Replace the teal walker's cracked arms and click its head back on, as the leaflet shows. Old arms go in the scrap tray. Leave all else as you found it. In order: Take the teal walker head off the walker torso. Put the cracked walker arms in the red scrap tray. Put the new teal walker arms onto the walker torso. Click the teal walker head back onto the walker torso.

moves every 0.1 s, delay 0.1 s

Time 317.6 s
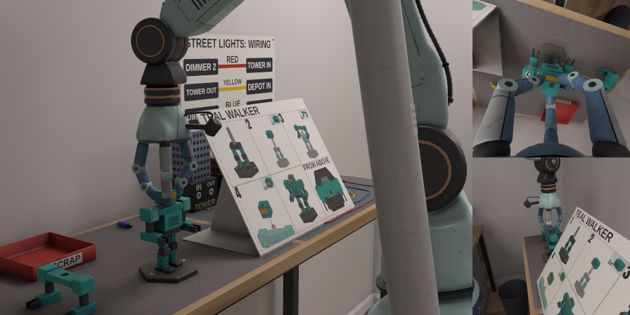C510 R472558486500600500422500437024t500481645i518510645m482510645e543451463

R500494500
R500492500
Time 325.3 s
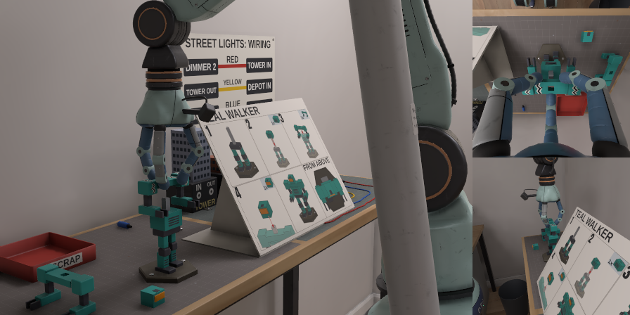C510 R472550486499600500409499459034t500475646i521511646m477512647e547450462

R462481507i493499498m509496497
R452496509t500504499i492499498m510495496
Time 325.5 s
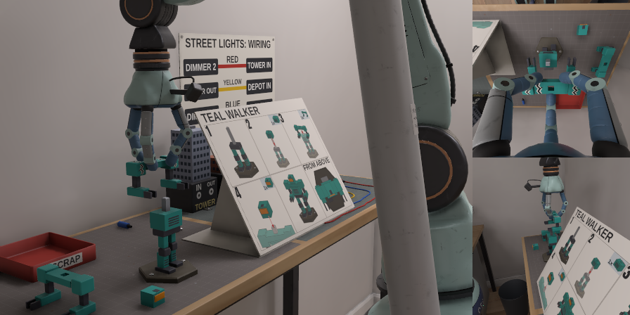C510 R466543488500600500409500460034t500475646i521511646m478512647e545451462

R448506510
R448511510
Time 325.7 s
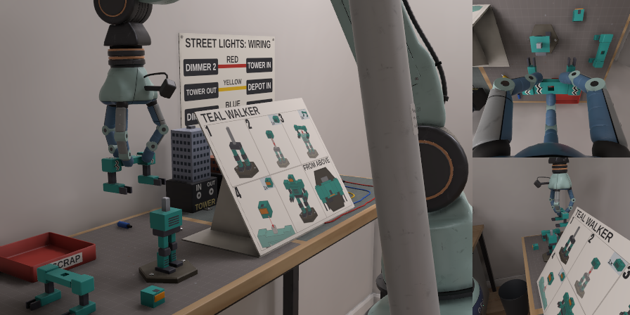C510 R455543490500600500409500459033t500476646i521511646m478512647e536454465

R451516509
R452520508
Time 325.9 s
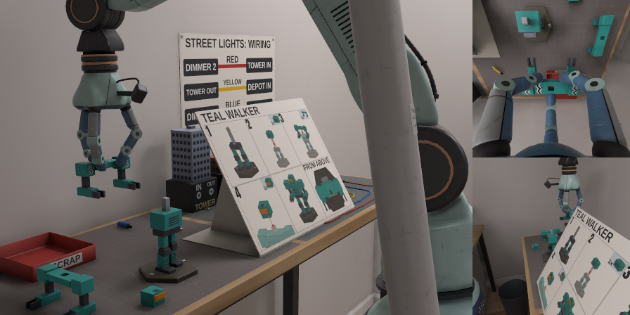C510 R444546492501600500409501459033t500476646i520511646m477512647e526459467

R452521509501499501500
R453524509
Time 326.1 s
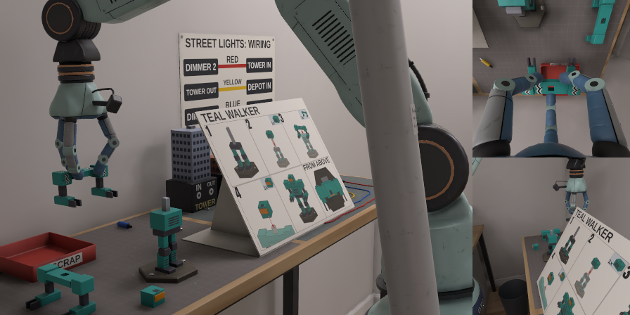C510 R433550493501600500409501459033t500476646i520511646m477512647e516465470

R458530508
R467534506
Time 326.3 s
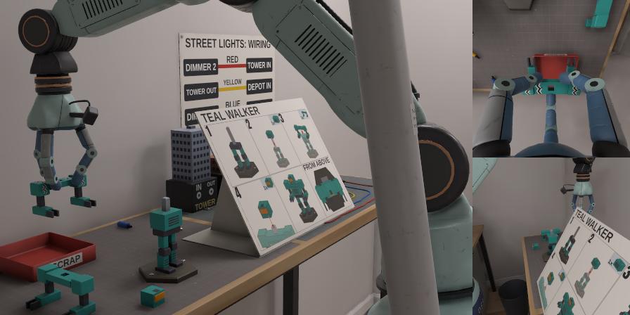C510 R423555495501600500409501459033t500476646i520511646m477512647e507473471

R480532504500500501500
R492527502
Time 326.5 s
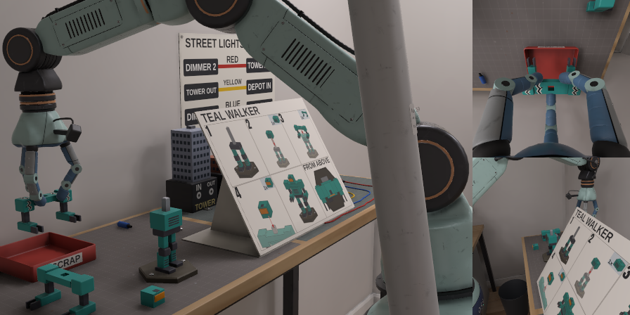C510 R417563496501600500409501459033t500476646i520511646m477512647e499481473

R499517501
R500507500
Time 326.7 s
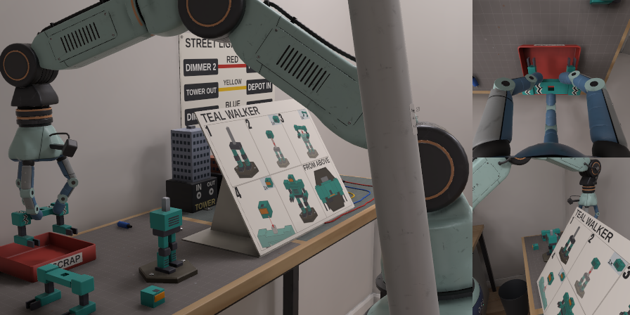C510 R416568497501600500409501459033t500476646i520511646m477512647e497484474

R500502500
hold
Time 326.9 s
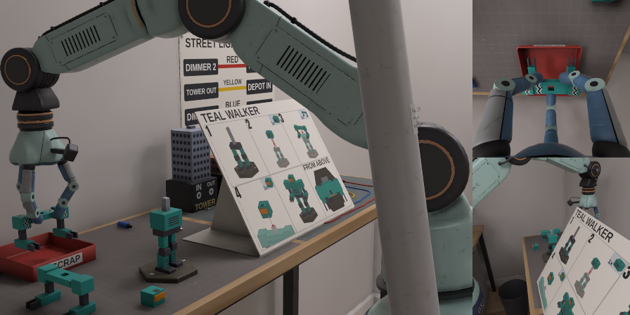C510 R416569496500600500409500459033t500476646i520511646m477512647e496485474

hold
R496509506501501500500
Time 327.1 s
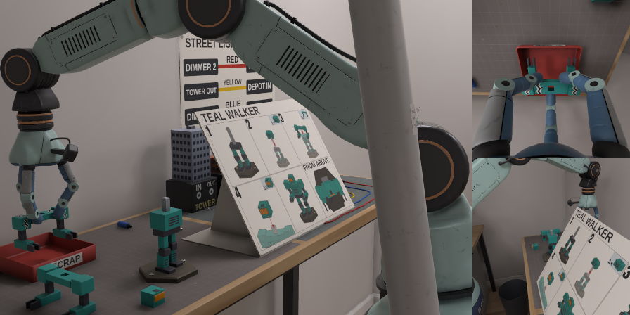C510 R416569497500600500409500459033t500476646i520511646m477512647e496485474

R492519511501502500500
R492523510
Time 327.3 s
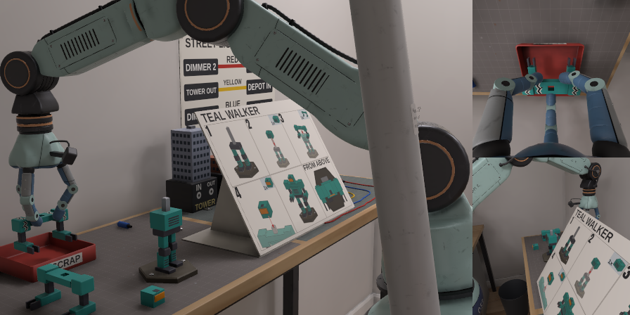C510 R415572498500600501409501460033t500476646i520511646m477512647e496486474

R495520506501501500500
R499514502
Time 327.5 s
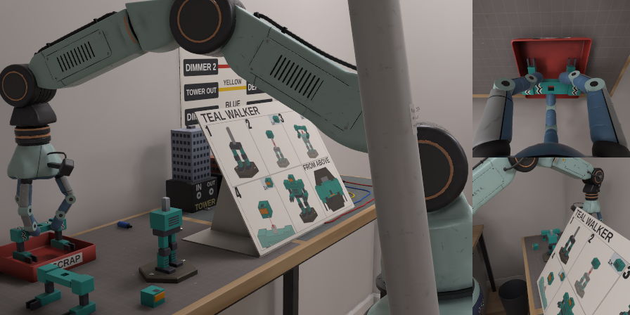C510 R413577500501600501408501461033t500476646i520511646m477512647e493490475

R500508500t500502499i495500498m507496497
Rt500501499i498500499m503499499
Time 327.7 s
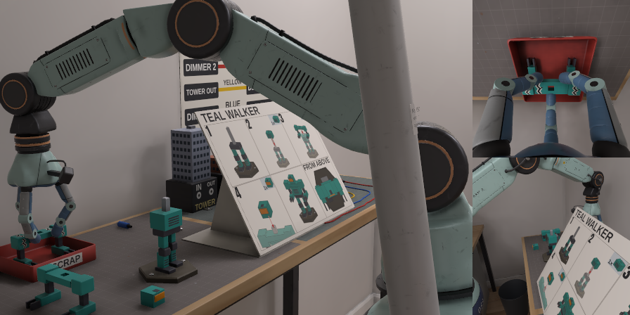C510 R413579501501600502408501461033t500476646i520511646m477512647e492492476

R500501500t500499500i501501500m499501500
Rt500497500i503502500m497502500
Rt500495500i504503500m496503500
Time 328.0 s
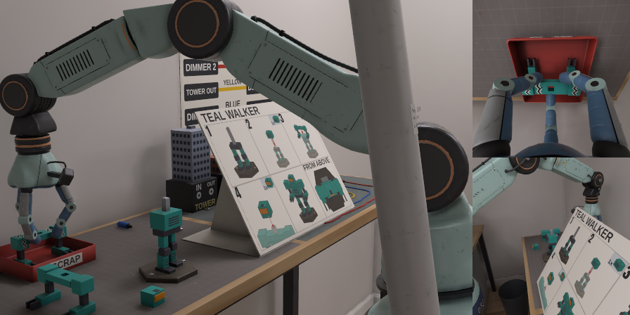C510 R413579501500600502408501461035t500475646i521512646m476513647e492492476

Rt500493501i506504501m496503500
Rt500496501
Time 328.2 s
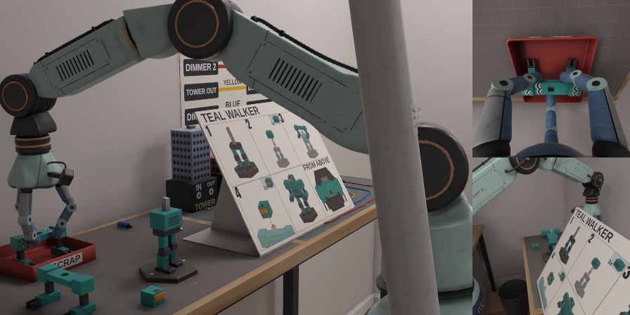C510 R413580501500600502408501461039t500473646i523513646m475514647e492492476

Rm499501500
hold
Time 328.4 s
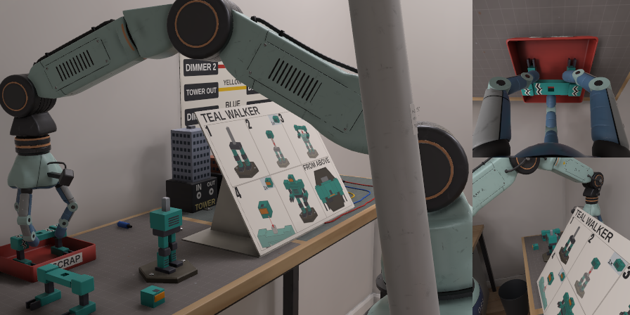C510 R413580501500600502408501461046t500469647i526515646m472516647e492492476

hold
R500489500500502500500t500497500i502502500m498501500
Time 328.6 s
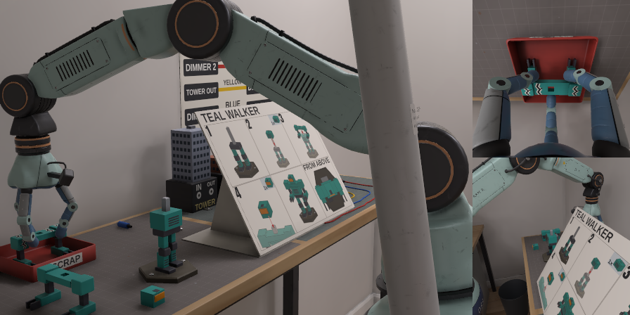C510 R413580501500600502408501461048t500469647i528516647m472516647e492492476

R500477500500505500500
R501470497500515500500
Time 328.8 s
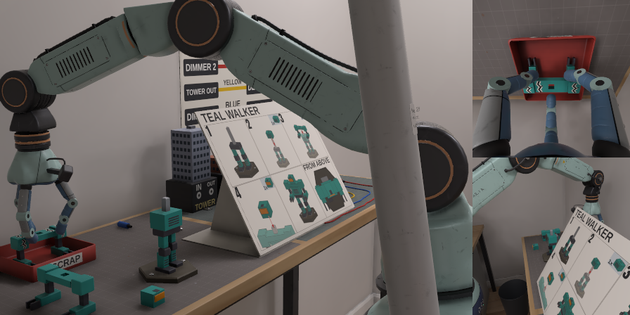C510 R413576501500600502407501463050t500467647i528516647m471517647e492491476

R503470492499526500500
R509477480499531500500
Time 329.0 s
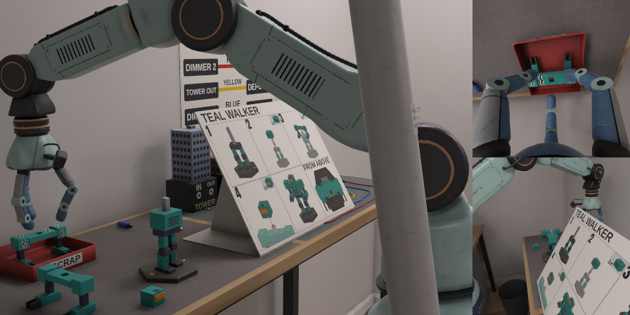C510 R413568499500600501402501482052t500466647i529517647m470517647e495487475

R516487467500532500500
R519494459500532500500
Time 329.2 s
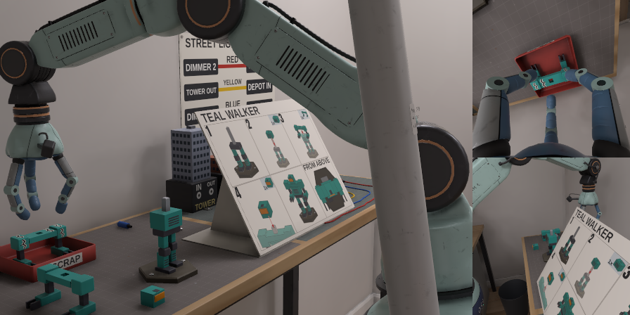C510 R416566494501600501400501501053t500466647i529517647m470517647e496485473

R520498457500532500500
R520500457500532500500
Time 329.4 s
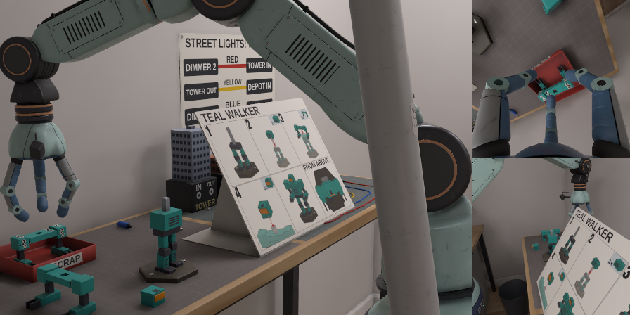C510 R420565485500600501403500525053t500466647i529517647m470517647e500478469

R520500457500532501500
R520500457499532501500
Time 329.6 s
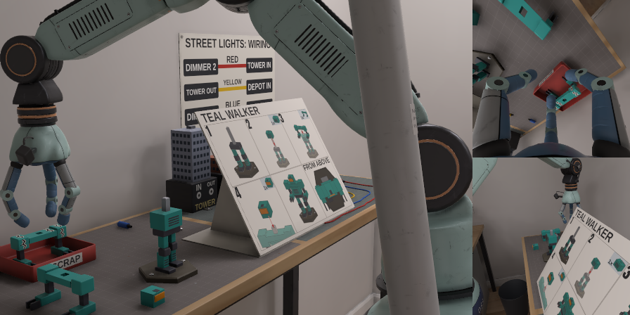C510 R425565475500600501412499547053t500466647i529517647m470517647e504473466

R520500458499531500500
R519503460499532500500
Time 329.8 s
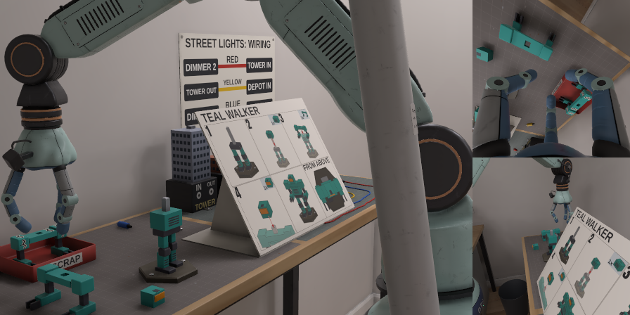C510 R429565466499600501426499567053t500466647i529517647m470517647e508469462

R517508464499530500500
R513514473499520500500
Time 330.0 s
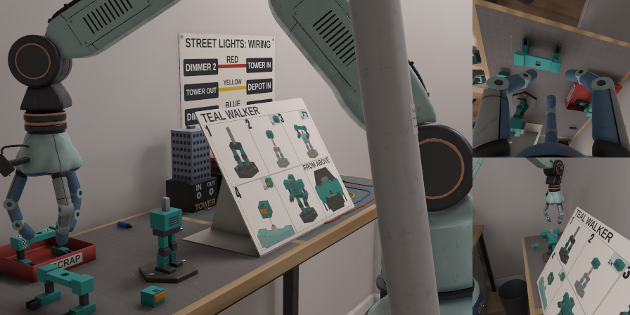C510 R433566457499600500444499583053t500466647i529517647m470517647e511466459

R507517485500509500500
R503513494500504500500
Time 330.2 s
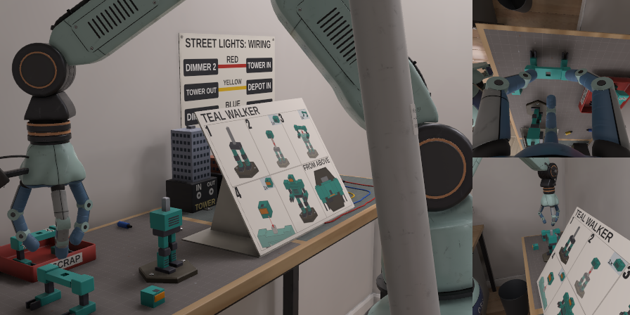C510 R436569452499600500454499589053t500466647i529517647m470517647e512465457

R501508498
hold
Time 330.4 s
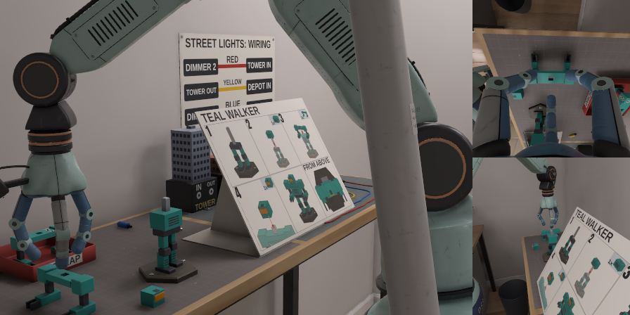C510 R436572451499600500457499590053t500466647i529517647m470517647e512466457

hold
hold
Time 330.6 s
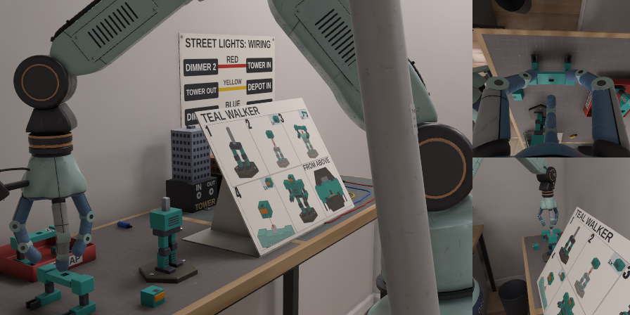C510 R436572451499600500456499590053t500466647i529517647m470517647e511466457

R500507501499501500500
R501515501499502499500
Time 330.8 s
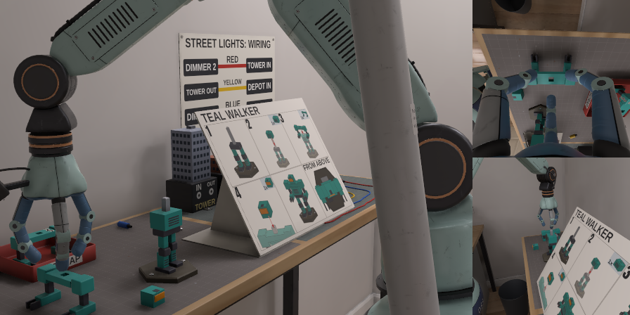C510 R436572451499600500457499590053t500466647i529517647m470517647e511466457

R501517501500502499500
R500515500
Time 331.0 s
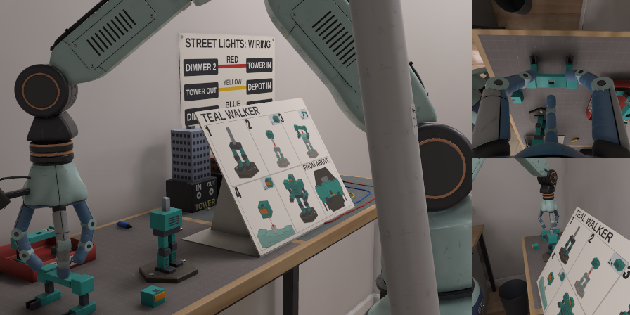C510 R436576452500600499458500591053t500466647i529517647m470517647e510467457

R500510500
R501505500
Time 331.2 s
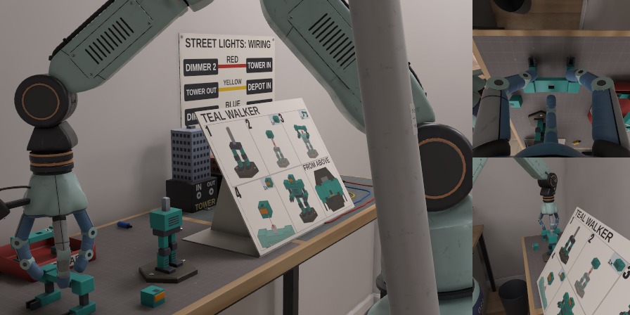C510 R436579452500600500459500591053t500466647i529517647m470517647e508468457

R501502500
R500501500
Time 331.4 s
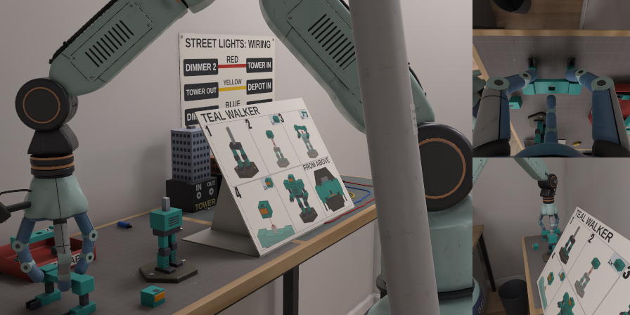C510 R437580452500600500459500591053t500466647i529517647m470517647e508469457

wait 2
Rt500506500i495497500m505497500
Rt500502499i498499499m502499499
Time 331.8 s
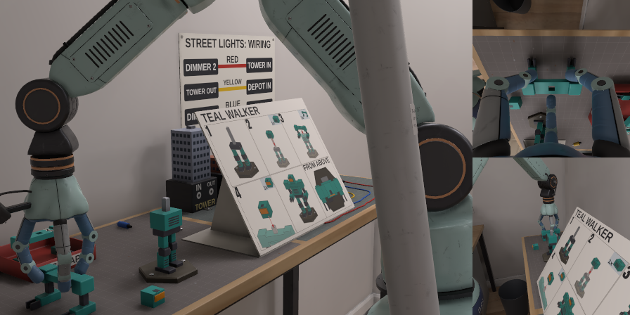C510 R436580452500600500459500591053t500466647i529517647m470517647e508469457

Rt500505498i494496498m507496498
Rt500505500i496497500m504498500
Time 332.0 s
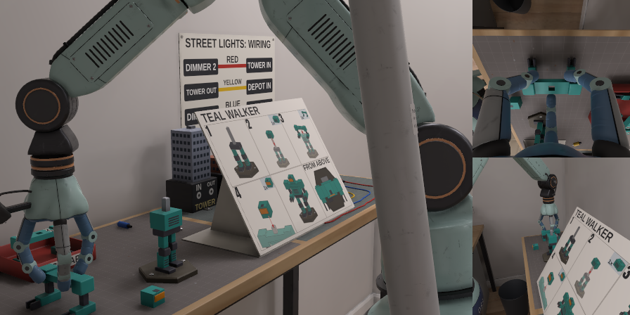C510 R436580452500600500459500591046t500469647i527516647m473516647e508469457

Rt500503501i497498501
Rt500503501i498499501m502499501
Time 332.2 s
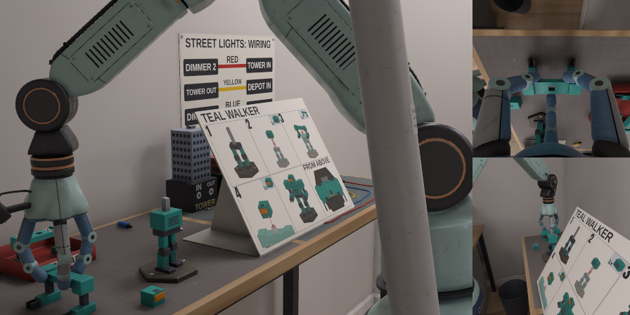C510 R436580452500600500459500591041t500471646i524514646m476514646e508469457

Rt500504500i496498500m504498500
Rt500501499i498499499m502499499
Rt500504499i494497498m506497498
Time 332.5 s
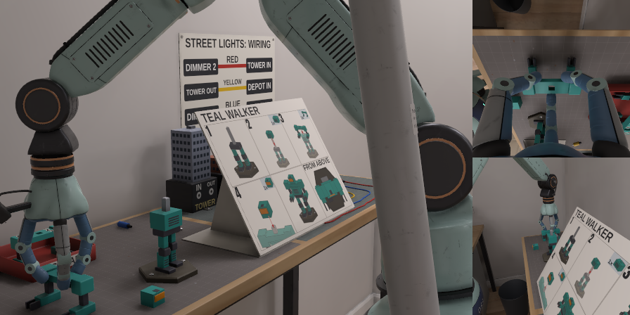C510 R436580452500600500459500591036t500475647i522513647m477513647e508469457

Rt500505498i492496497m508495497
hold
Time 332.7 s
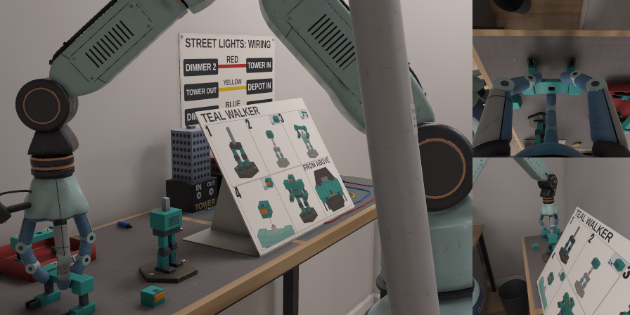C510 R436580452500600500459500591036t500474646i522512646m477513646e508469457

Rt500506498m509494497
hold
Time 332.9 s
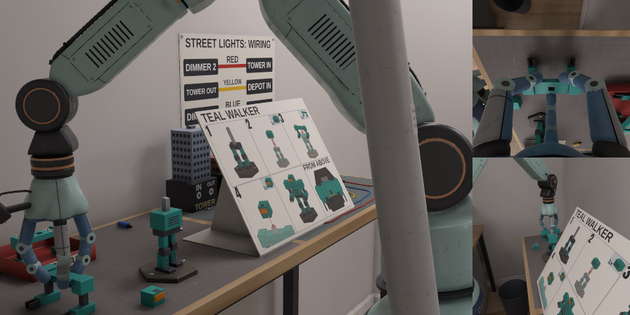C510 R436580452500600500459500591033t500476646i520510646m477513646e508469457

Ri494499498m510495496
Rm509495496
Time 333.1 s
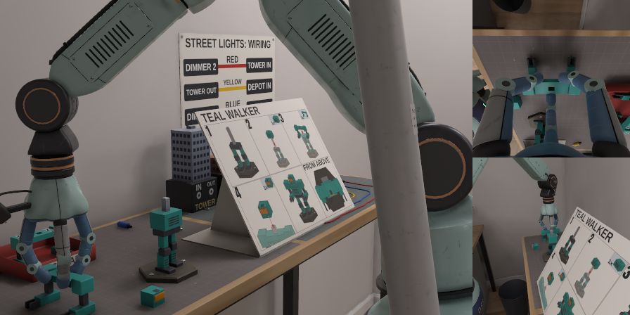C510 R436580452500600500459500591032t500477646i520510646m477513647e508469457

R500498500i494500498
R500488500500496500500t500504499
